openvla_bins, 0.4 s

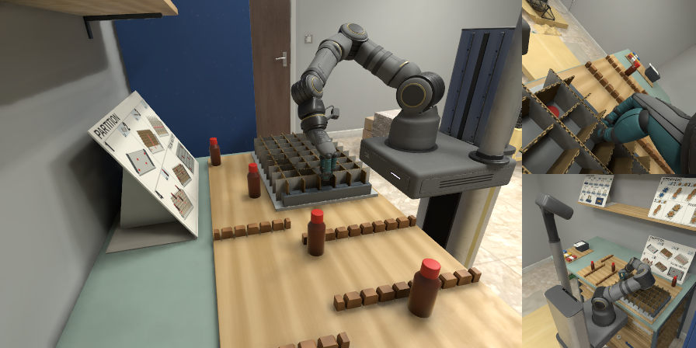R 162 3 722, 6 88 48, 22 45 -86, 1, tips 12 31 105, 16 45 105, 3 45 104. Base. Camera 402, -5 -90 -44

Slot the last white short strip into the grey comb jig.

128 128 128 128 128 128 57 128 120 128 129 137 128 127 137 129 128 128 128
